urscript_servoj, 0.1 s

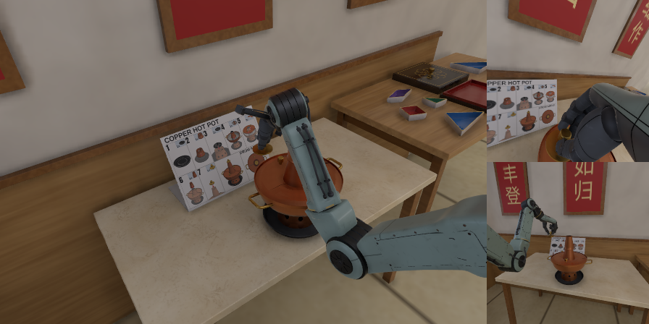R joints -22 36 112 -27 -103 42, 709 172 393, 31 18 -93, 82 -54 18, 12, tips 20 38 149, 31 70 150, 8 69 149, -13 52 67. Torso joints 619. Base. Camera -84 457 911, 79 -22 -57, -31 -95 -6
servoj([-0.3845, 0.6311, 1.9621, -0.4785, -1.7925, 0.7400])
rq_move(228)
set_thumb([0.020, 0.038, 0.149])
set_index([0.031, 0.070, 0.150])
set_middle([0.008, 0.069, 0.149])
set_ring([-0.013, 0.052, 0.067])
set_torso([0.619])
set_base([0.000, 0.000, 0.0000])

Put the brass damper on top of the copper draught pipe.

servoj([-0.3340, 0.6880, 1.9366, -0.5209, -1.8353, 0.7377])
rq_move(255)
set_thumb([0.023, 0.056, 0.143])
set_index([0.029, 0.060, 0.147])
set_middle([0.008, 0.063, 0.146])
set_base([0.000, 0.000, -0.0001])
